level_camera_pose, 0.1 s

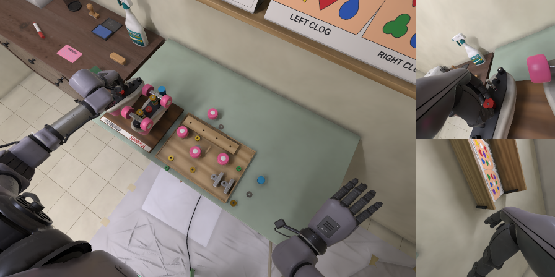R 369 570 44, 82 44 37, 18 -80 57, 96, tips 15 -12 123, 26 105 124, 5 106 125, -16 106 122, -40 102 103. L -370 730 498, 0 100 0, 4 0 -100, 17, tips 15 -29 124, 22 -62 126, 5 -59 125, -12 -43 56, -28 -40 51. Base. Head 33 69. Camera 869, 0 93 36, 100 0 0
R592642261582544537518420557096t500500500i500500500m500500500r500500500l500500500 L407683374500600500504500400017t500500500i500500500m500500500r500500500l500500500 B500500500 E500500

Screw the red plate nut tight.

L407683375501600500506499400016t500501500i500499500m500499500 E499500
